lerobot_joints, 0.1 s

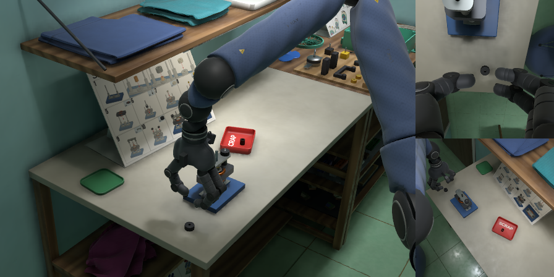R joints -10 134 10 126 -60 31 1, 556 -471 85, 0 -1 -100, -78 62 -1, 31, tips 0 -27 158, 15 26 160, -15 26 160. Torso joints 371. Base. Camera 592 630 904, -5 -86 -50, -100 4 3
{"j1.pos": -10.3, "j2.pos": 133.8, "j3.pos": 10.4, "j4.pos": 125.5, "j5.pos": -59.9, "j6.pos": 31.2, "j7.pos": 0.8, "grip.pos": 20, "thumb_x.pos": 0.0, "thumb_y.pos": -27.3, "thumb_z.pos": 158.3, "index_x.pos": 15.2, "index_y.pos": 26.0, "index_z.pos": 160.2, "middle_x.pos": -15.2, "middle_y.pos": 26.1, "middle_z.pos": 160.1, "t1.pos": 371.2, "forward.pos": 0.0, "left.pos": 0.0, "turn_left.pos": 0.0}

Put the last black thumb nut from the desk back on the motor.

{"j1.pos": -14.1, "j2.pos": 133.1, "j3.pos": 11.3, "j4.pos": 126.0, "j5.pos": -57.6, "j6.pos": 27.8, "j7.pos": 2.3, "grip.pos": 20, "thumb_x.pos": 0.0, "thumb_y.pos": -27.1, "thumb_z.pos": 158.2, "index_x.pos": 15.2, "index_y.pos": 26.2, "index_z.pos": 159.5, "middle_x.pos": -15.2, "middle_y.pos": 26.5, "middle_z.pos": 160.0, "t1.pos": 371.3, "forward.pos": 0.0, "left.pos": 0.1, "turn_left.pos": 0.0}
